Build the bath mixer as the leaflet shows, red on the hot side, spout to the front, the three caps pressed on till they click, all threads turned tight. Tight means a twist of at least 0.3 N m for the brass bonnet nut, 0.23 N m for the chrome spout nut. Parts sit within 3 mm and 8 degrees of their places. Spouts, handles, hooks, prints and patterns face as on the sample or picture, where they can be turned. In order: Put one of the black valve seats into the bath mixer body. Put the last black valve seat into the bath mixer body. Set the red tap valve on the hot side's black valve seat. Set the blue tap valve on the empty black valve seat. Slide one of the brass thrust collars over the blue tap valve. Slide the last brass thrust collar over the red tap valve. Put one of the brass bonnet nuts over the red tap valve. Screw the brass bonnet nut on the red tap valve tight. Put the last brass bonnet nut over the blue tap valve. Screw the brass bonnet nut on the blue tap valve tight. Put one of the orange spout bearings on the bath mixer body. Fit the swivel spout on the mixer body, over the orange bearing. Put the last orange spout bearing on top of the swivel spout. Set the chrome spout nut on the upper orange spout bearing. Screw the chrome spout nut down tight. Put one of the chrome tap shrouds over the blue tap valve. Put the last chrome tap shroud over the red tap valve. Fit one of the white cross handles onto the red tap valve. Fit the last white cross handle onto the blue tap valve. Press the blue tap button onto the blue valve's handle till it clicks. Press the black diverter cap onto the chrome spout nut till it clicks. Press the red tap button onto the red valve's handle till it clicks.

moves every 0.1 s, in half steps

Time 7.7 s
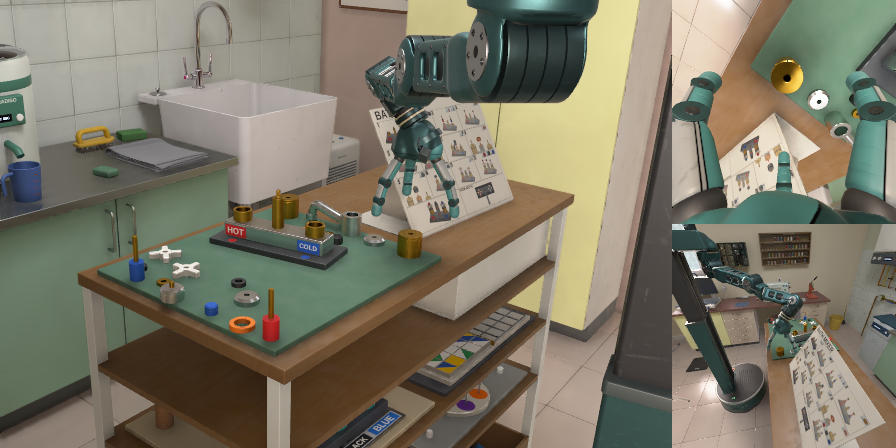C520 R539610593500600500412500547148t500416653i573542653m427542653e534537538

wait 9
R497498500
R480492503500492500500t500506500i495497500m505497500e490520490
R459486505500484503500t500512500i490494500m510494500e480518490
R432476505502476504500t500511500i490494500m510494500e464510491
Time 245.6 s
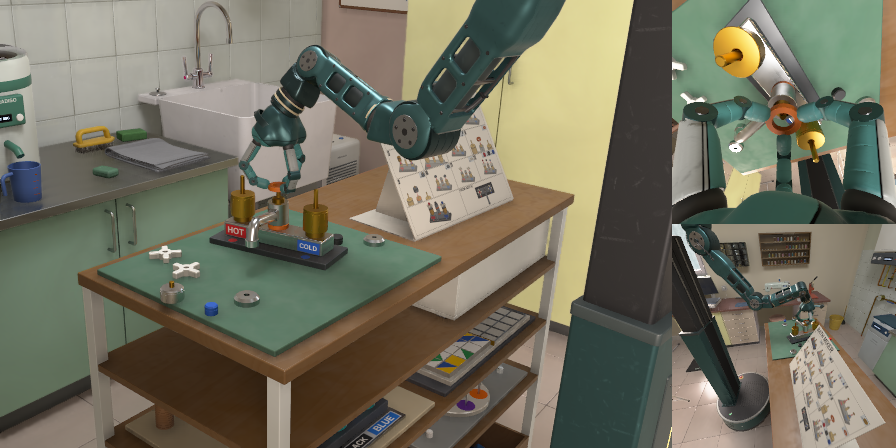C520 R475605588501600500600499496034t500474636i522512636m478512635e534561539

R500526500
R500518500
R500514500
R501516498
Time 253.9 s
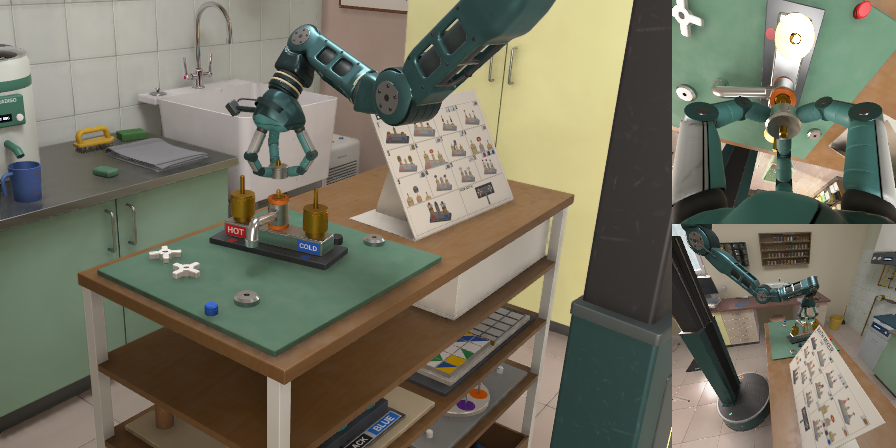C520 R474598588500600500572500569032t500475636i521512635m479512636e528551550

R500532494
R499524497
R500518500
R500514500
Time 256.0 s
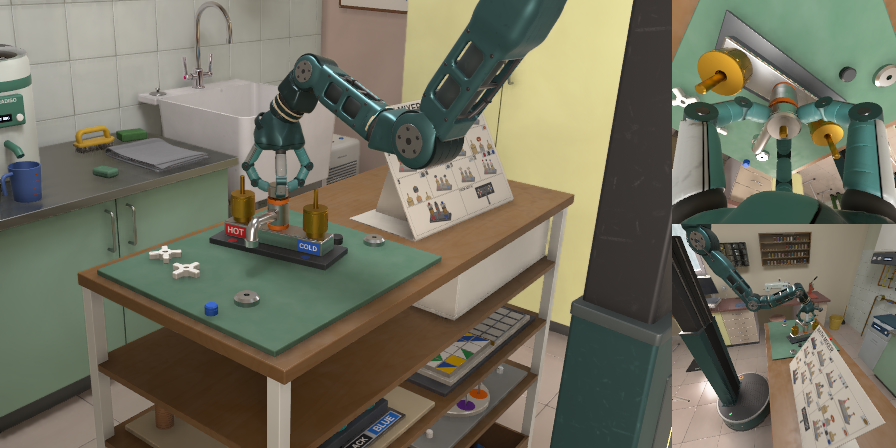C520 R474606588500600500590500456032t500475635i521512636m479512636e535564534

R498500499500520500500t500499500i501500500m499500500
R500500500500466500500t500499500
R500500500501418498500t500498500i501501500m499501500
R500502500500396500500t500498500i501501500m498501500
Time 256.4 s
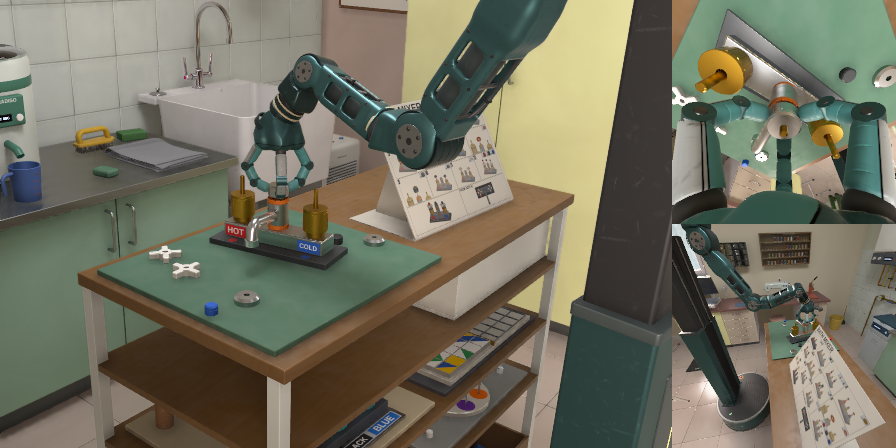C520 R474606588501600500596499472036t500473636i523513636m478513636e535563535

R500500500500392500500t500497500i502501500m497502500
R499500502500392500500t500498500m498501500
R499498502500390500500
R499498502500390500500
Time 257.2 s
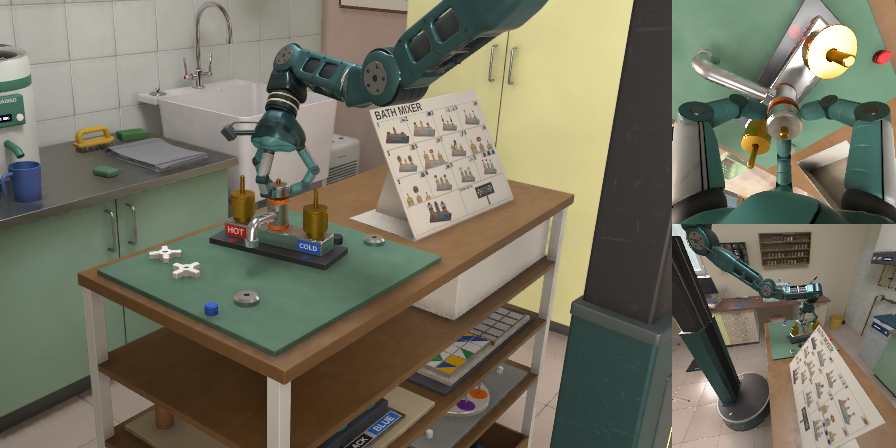C520 R474606588500600500529500596041t500471636i525514636m475514636e522542554

R501500498500478500500
R500502500500500500500t500503500i496498500m500500501
R500500500500512500500t500500499i497498498m503498498
R500502500500548500500t500503497i492496495m508495495
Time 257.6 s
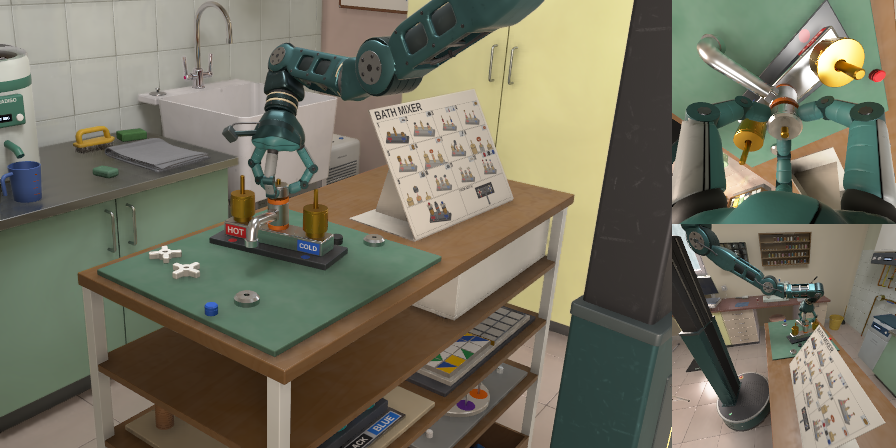C520 R474606588500600500522500598035t500475636i522513637m477513637e521540555

R500502500500584500500t500506496i489494493m512493493
R500500500500602500500i491495495m510494495
R501498498500604500500i491495495m510494495
R501498498500606500500t500507497i489494494m511493493
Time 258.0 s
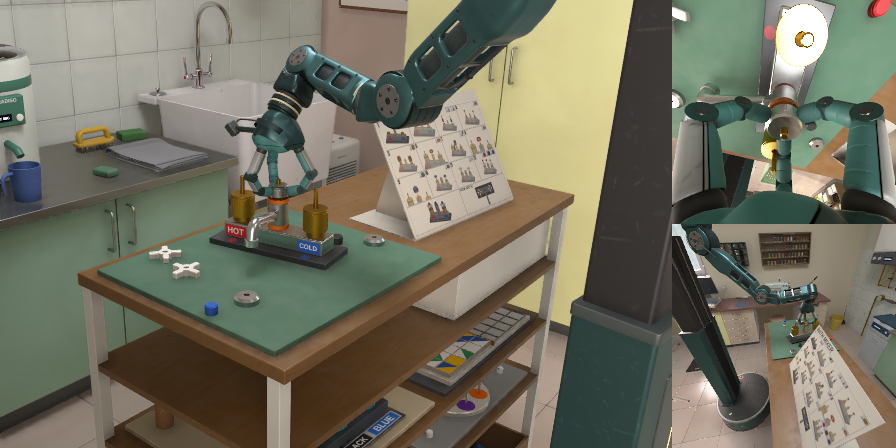C520 R474606588501600500577499563033t500475635i522512636m478513636e529553548

R501500498500606500500i488493493m512493493
R501498498501606503500
R501498498502606501500
R501498498500604500500t500507496
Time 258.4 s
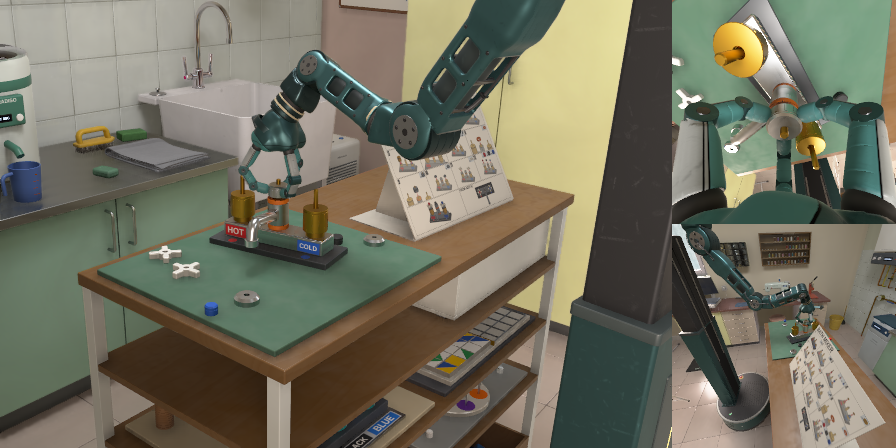C520 R474607588500600500600500492033t500476635i521512636m479512636e535562538

R501498498500598500500t500505497i491495495m509495495
R501498498502568501500t500502499i497498498m503498498
R501500498502524501500t500499500i501500500m499500500
R501500498501466498500t500499500
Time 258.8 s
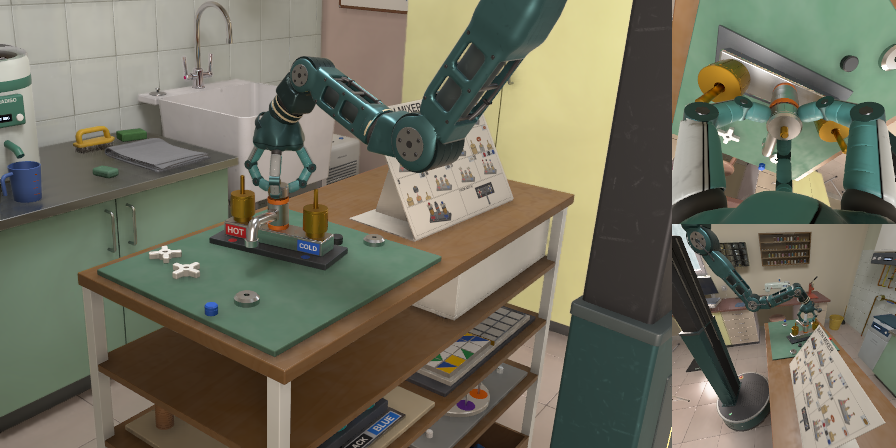C520 R474606588499600500585501447035t500475636i523513636m478513636e535564533

R503500499501418498500t500498500i501501500m499501500
R500500500501396498500t500498500i502501500m498501500
R499500502500392500500t500498500m498501500
R499500502500390500500t500498500m498501500
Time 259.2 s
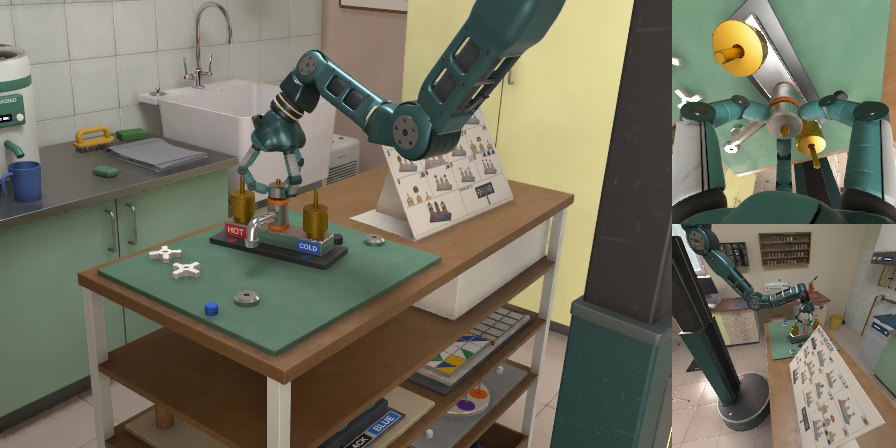C520 R474606587500600500599500511039t500472636i525514636m476514636e534560540

R499500502500390500500
R500500500500390500500
R500500500500392500500t500504501i498499500m502499500
R499500502498392499500t500506501i496498500m504498500
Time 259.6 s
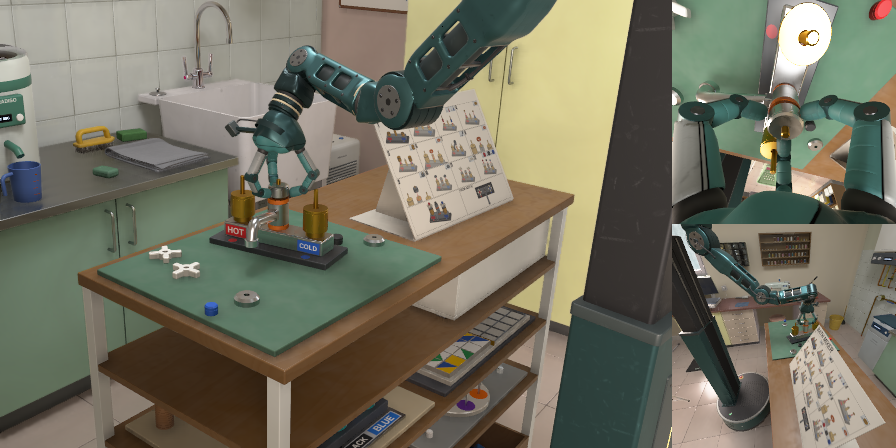C520 R474607587500600501569500572041t500471636i525514636m475514636e527550550

R497498501498398499500
R499498497498436499500t500499500i501501500m504498500
R501500498500476500500t500500499i498499499m502499499
Rt500504497i493496496m507496496
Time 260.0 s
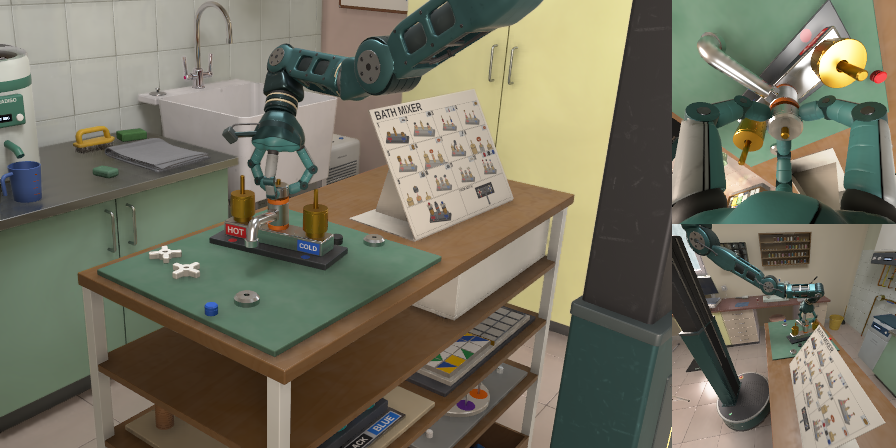C520 R474606588500600500518500598036t500474637i524514636m478513637e520540555

Rt500508495i488493493m511494493
R500500500500508500500t500506497i490494495m509495495
R500498500500546500500
R500498500500586500500
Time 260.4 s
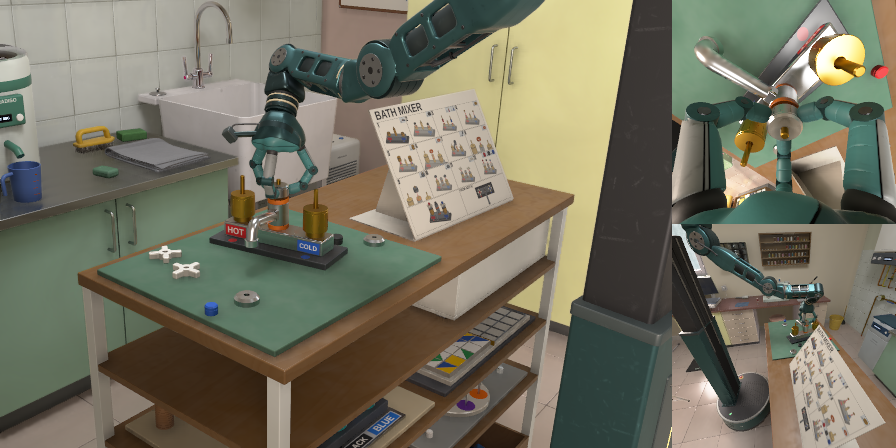C520 R474607588500600500531500595033t500476636i522513636m479512636e522543554

R500498500500606500500
R500498500500608500500i491495495m509495495
R500500500500606500500t500506497i489494494m510494494
R500500500502606501500t500507496i488493493m511493493
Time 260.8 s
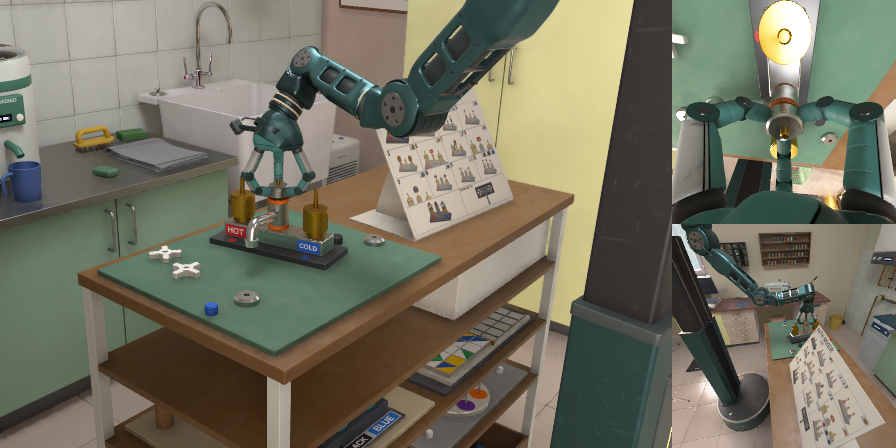C520 R474607588501600500588499547032t500476636i522512636m479512636e531556545

R501498498502606501500i488493492m512493492
R501498498499606502500
R501498498499604502500
R501498498500598500500t500506497i490495495m509495495
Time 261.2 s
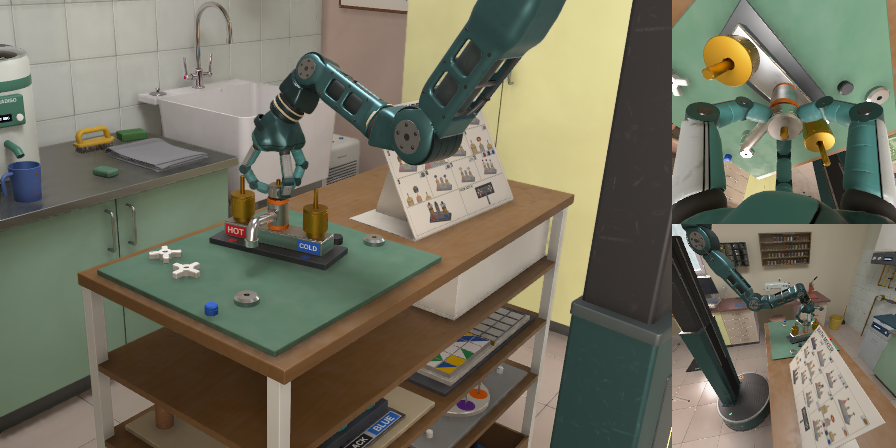C520 R474607588500600500596500473032t500476636i522512636m479512636e535563536

R501498498502566501500t500502499i497498498m503498498
R501498498502524501500t500499500i501500500m499500500
R501500498500466500500t500498500
R503500499499418497500t500498500i501501500m498501500
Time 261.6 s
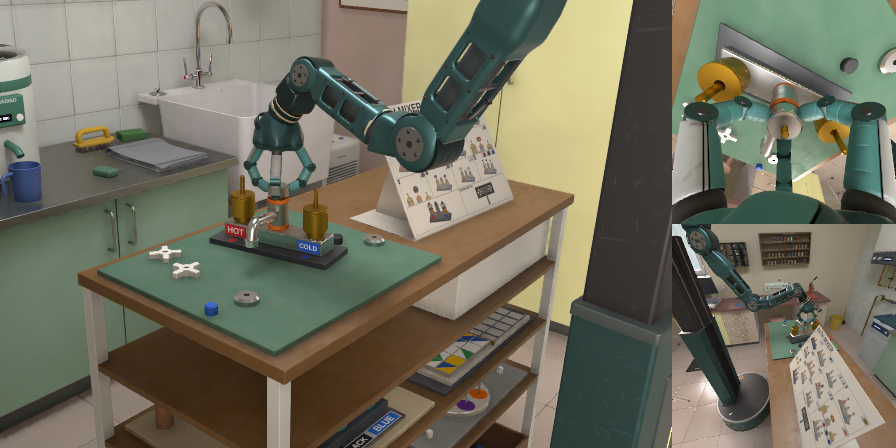C520 R474607588500600500589500455036t500474636i523513637m478513636e535564534

R502500501499394497500t500498500i501501500m498501500
R500500500500390500500t500498500i502501500m497502500
R500500500499390502500m498501500
R499500502500392500500
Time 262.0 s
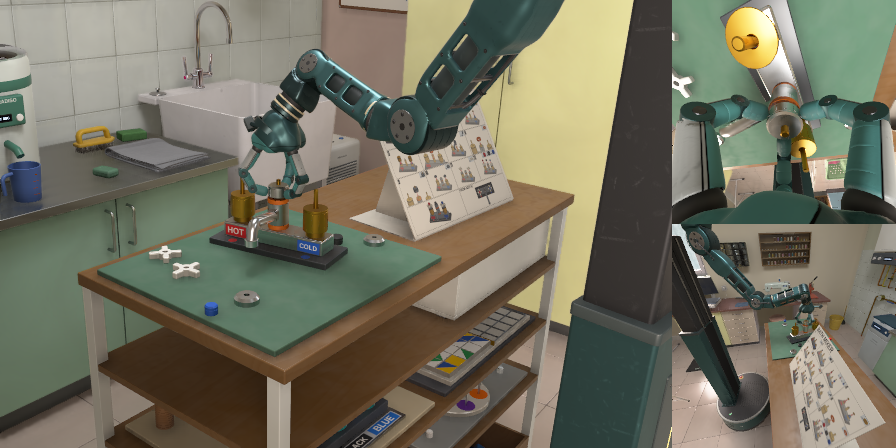C520 R474607587500600500595500531041t500472636i525514637m475514636e533558542

R499500502500392500500
R499500502498392499500t500499500
R499500502498392499500m499500500
R498498499500398500500t500504500i497498500m502499500
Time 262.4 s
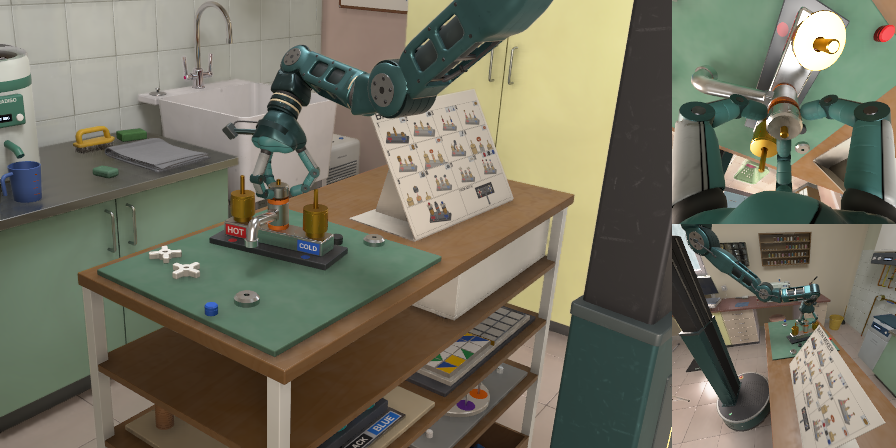C520 R474607588500600500546500589042t500471636i525515637m475514636e525546553

R499498497500436500500t500505500i495497500m504498500
Rt500505500
R500500500500500500500t500503500i495497500m504498500
R500500500500512500500t500500499i497498498m503498498
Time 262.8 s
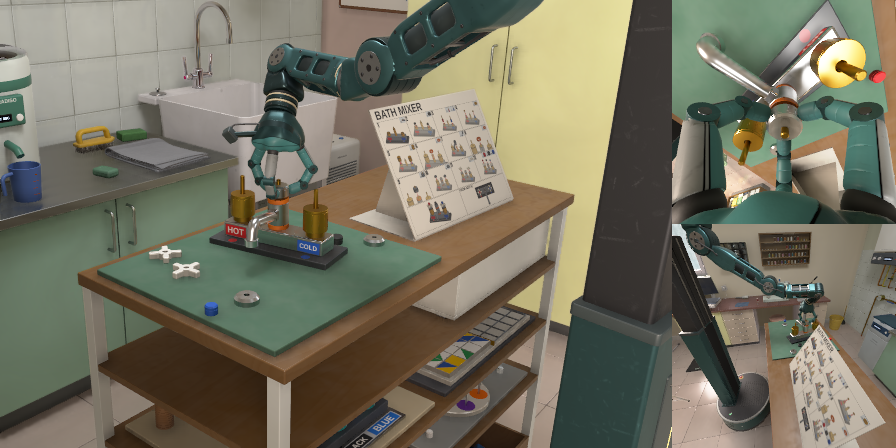C520 R474606588500600500519500598035t500475637i522513637m477513637e521540555

R502502501500546500500t500503497i492495494m508495495
R500502500500582500500t500507495i487493491m512493492
R501500498500602500500i489493492
R501498498499606502500t500508496i488493493m512493493
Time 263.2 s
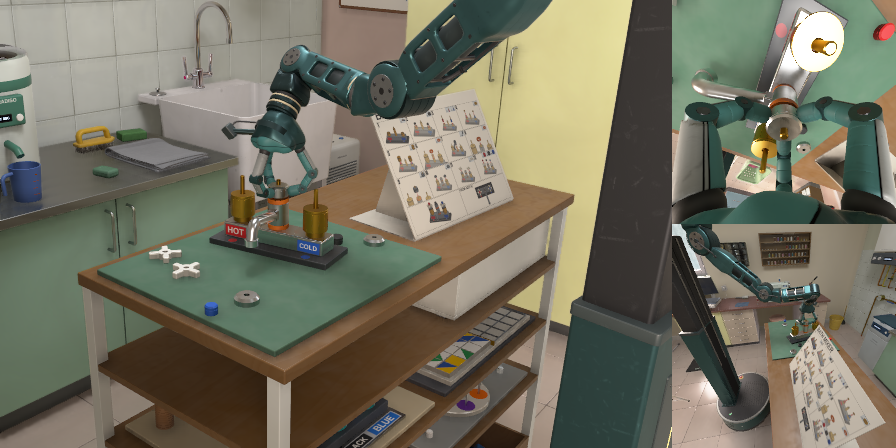C520 R474607588501600500564499577033t500476635i521512636m478513636e527550550

R501498498499606502500
R501498498500608500500
R501498498500606500500i488493492
R501498498502606501500
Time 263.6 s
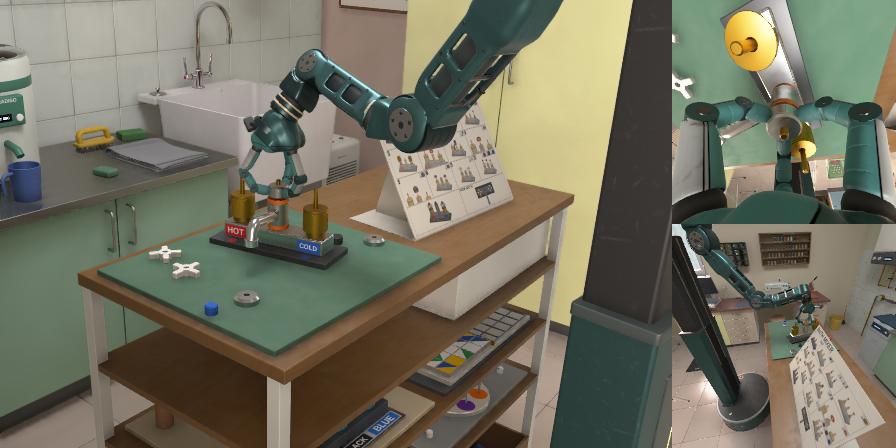C520 R474607588500600499599500511032t500476635i521512636m478512636e534560540

R501498498502606501500
R501498498502600501500t500506497i491494494m509495495
R501498498502566501500t500502499i497498498m503498498
R501498498502524501500t500499500i501500500m499500500
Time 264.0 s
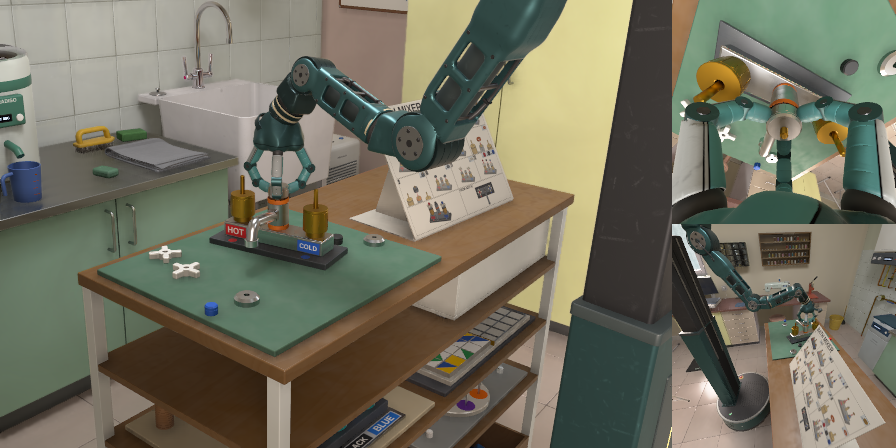C520 R474607588499600500586501448033t500476636i521512636m478512636e535564533

R501500498501466498500
R501500498501418498500t500498500i501501500m498501500
R500500500501394498500t500498500i502501500m498501500
R500500500500392500500t500497499m498501500
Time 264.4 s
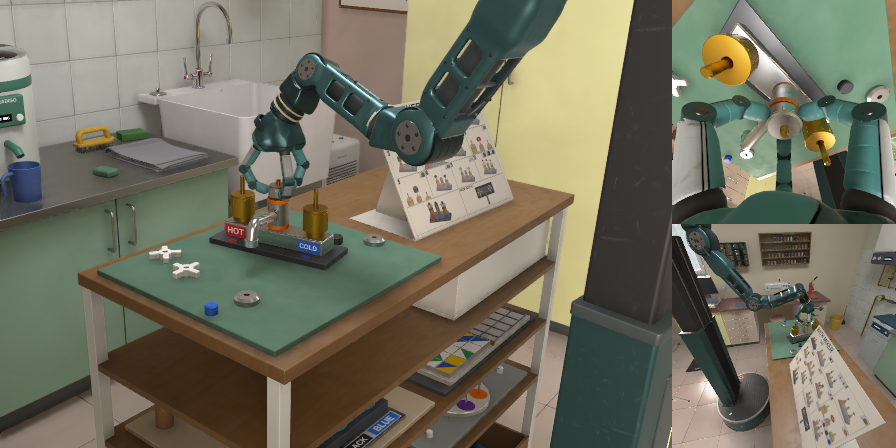C520 R474607587500600500600500491038t500473636i524514637m477514636e535562537

R499500502500390500500i501501499
R499500502500390500500t500499500m499501500
R499498502500390500500
R499498502500392500500t500504501i498499500m502499500
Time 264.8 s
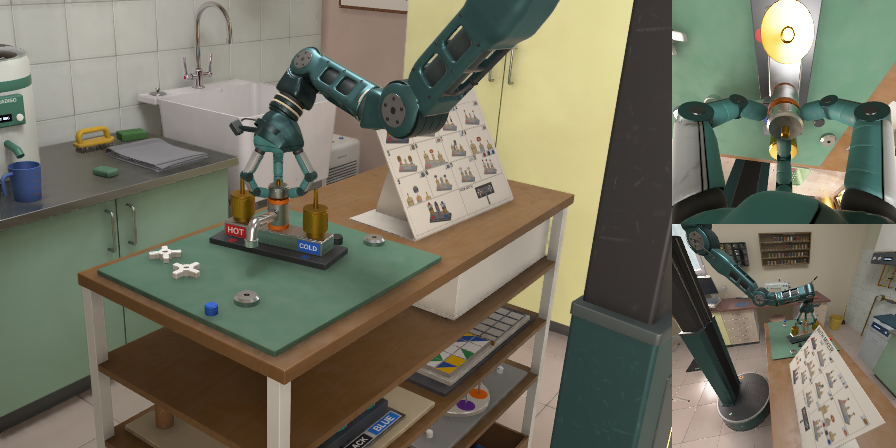C520 R474607588500600501576499565041t500471636i525514636m475514636e529553547

R499500502498392499500t500505501i496498501m504498501
R498500499498398499500t500505501
R499498497500436500500t500499500i496498500m504498500
R501498498500476500500t500500499i498499498m503498498
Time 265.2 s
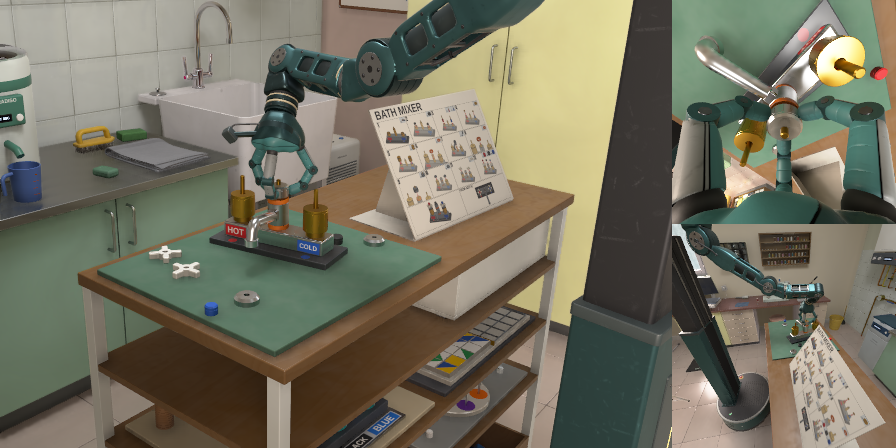C520 R474607588500600500520500598035t500475637i522513637m477513637e521540555

R501500498t500504497i493496495m508495495
Rt500507497i490494494m510494494
R500500500500508500500t500506497
R500500500500546500500t500506497i489494494m510494494
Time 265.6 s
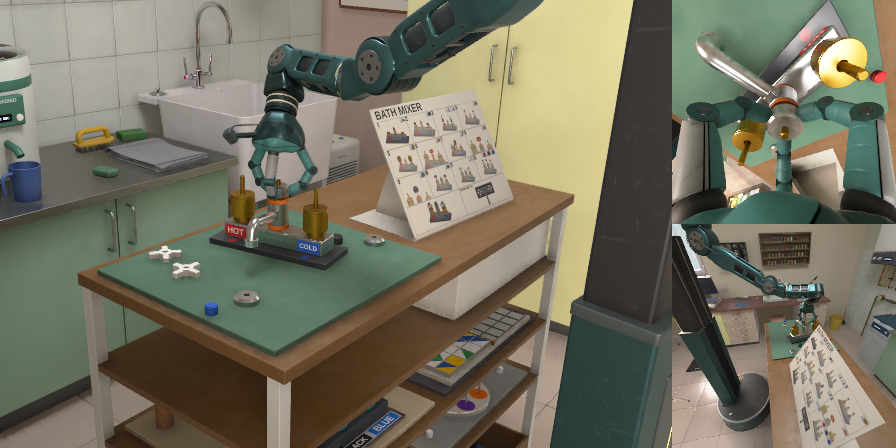C520 R474607588500600500520500598033t500476636i522513636m479512636e521540555

R500498500500586500500
R500498500502606501500m511494493
R500498500502608501500t500507496i488493493m512493492
R500498500499606502500i487493492m513493492
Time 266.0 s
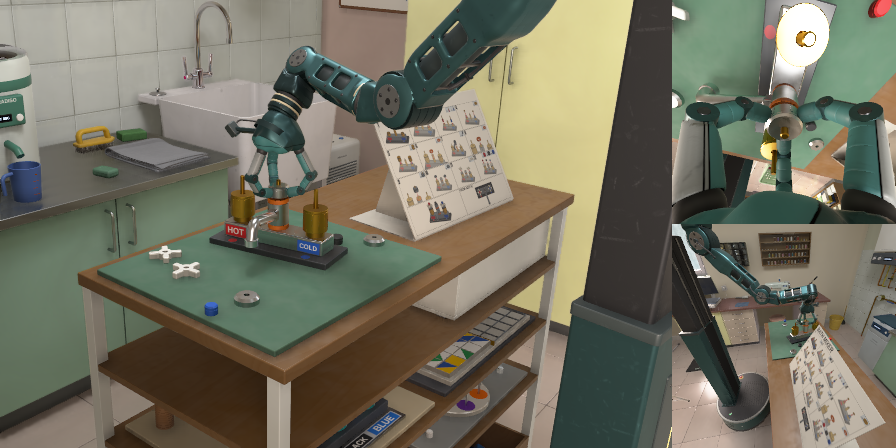C520 R474607588501600501577499564032t500476636i522512636m479512636e529553548

R500498500499606502500
R501498498500606500500
R501498498500606500500
R501498498500606500500
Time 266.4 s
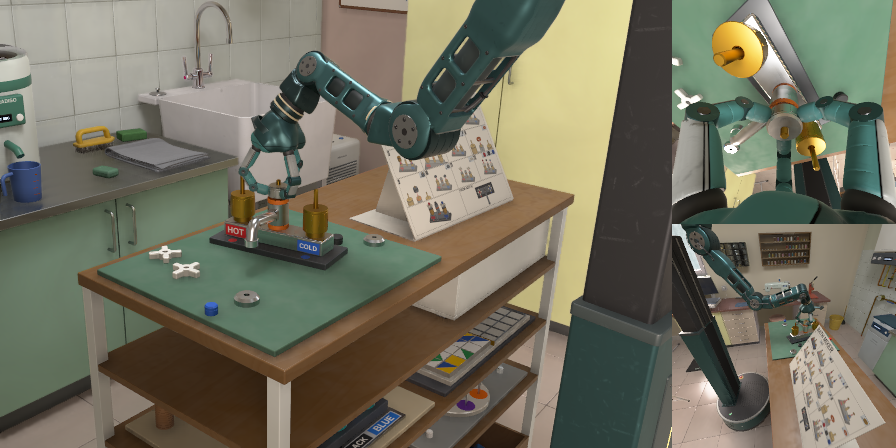C520 R474607588500600500600500492032t500476636i522512636m479512636e535562538

R501498498502598501500t500506497i490495494m510495494
R501498498502566501500t500502499i496498498m504498498
R501498498500524500500t500499500i501500500m499500500
R501500498498466499500t500499500
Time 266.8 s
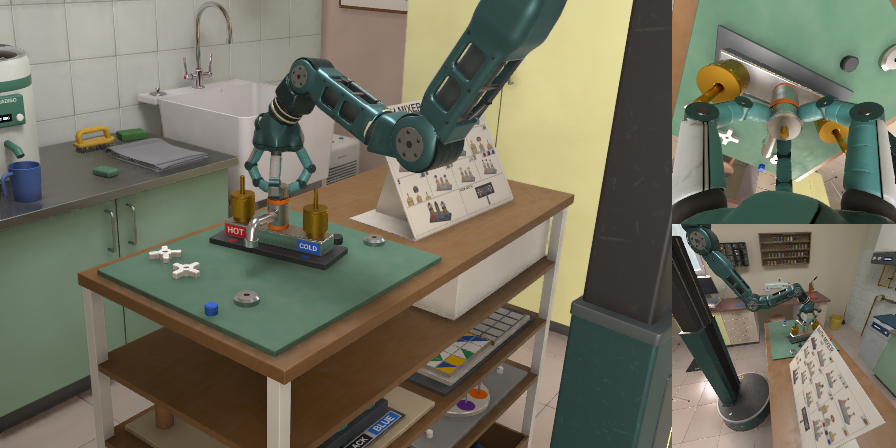C520 R474607588500600500585500447034t500475636i523513637m478512637e535564533

R503500499499418497500t500498500i501501500m498501500
R502500501500394500500t500498500i501501500m498501500
R500500500500390500500t500497500i502501500m497502500
R500500500500392500500
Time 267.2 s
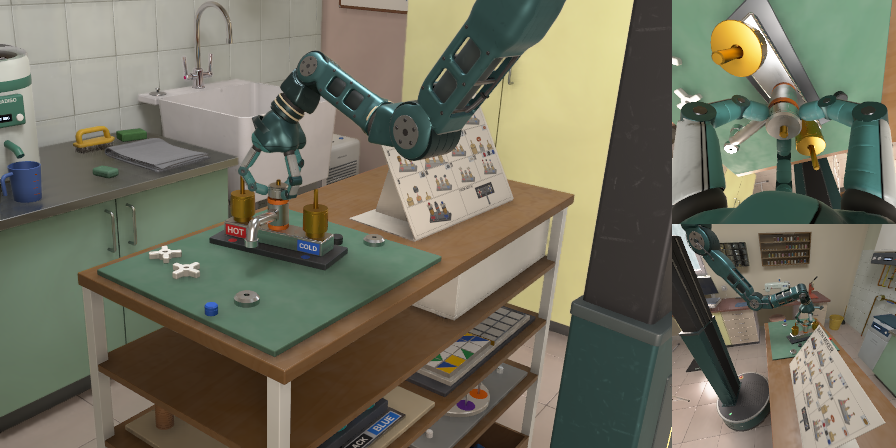C520 R474607588501600500599499511039t500472636i524514637m476514637e534560540

R499500502500392500500t500499500
R499500502500390500500
R497500501500390500500
R497500501498392499500
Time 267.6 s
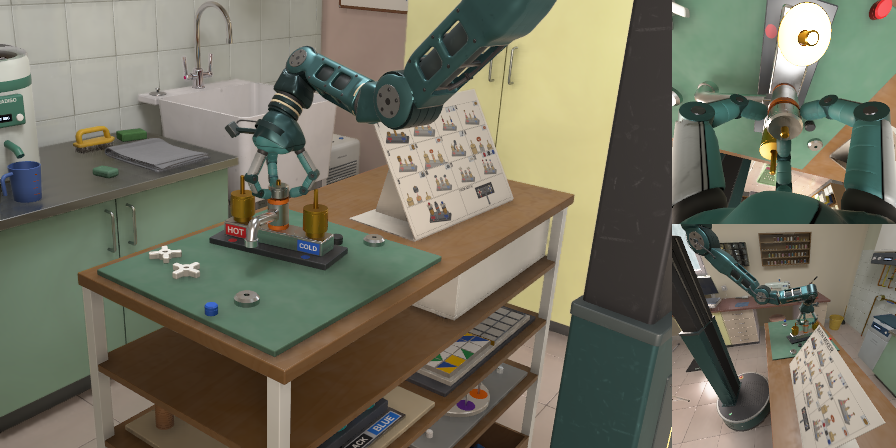C520 R474607588500600501562499579042t500471636i525515637m475515637e527550550

R498498499498400499500t500504501i497498500m503498500
R501498498498436499500t500506501i495497500m505497500
R501500498500478500500t500505500
R500500500500500500500t500501500i498499500m500500499
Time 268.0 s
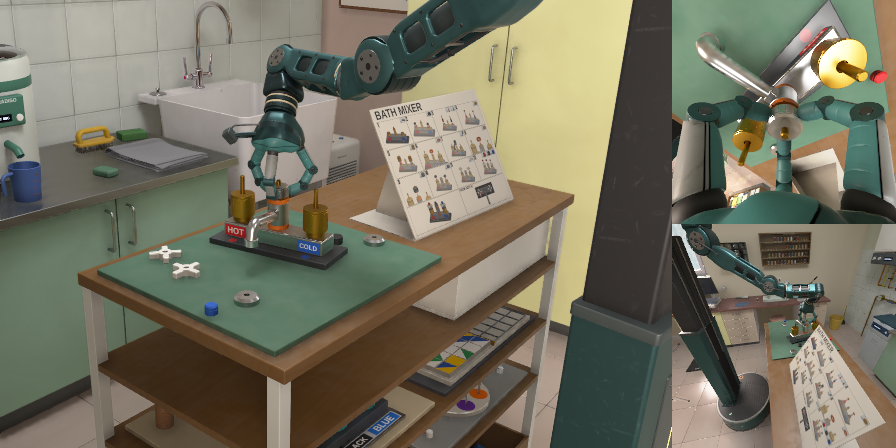C520 R474607588500600500519500598035t500475637i522513637m477513637e520539555

R500500500500512500500t500502498i495497497m505497497
R500502500500546500500t500505495i490494493m510494493
R500502500500582500500t500507495i488493492m512493493
R502498501500602500500t500505497i491495495m509495495
